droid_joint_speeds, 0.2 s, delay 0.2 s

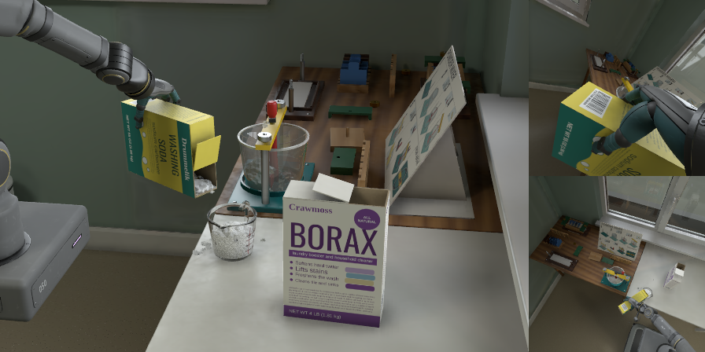R joints -81 -4 -29 129 -122 -15 133, 267 376 236, -16 31 -94, 62 77 15, 61, tips 14 -5 104, 21 73 108, 3 64 106. Torso joints 539. Base. Camera 744 -1123 821, -15 89 -42, 99 16 -1

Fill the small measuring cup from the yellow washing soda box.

[0.19, -0.04, -0.29, -0.11, 0.00, -0.39, -0.89, 0.43, 0.000, 0.000, 0.000, 0.000, 0.000, 0.000, 0.000, 0.000, 0.000, 0.000, 0.000, 0.000, 0.00]
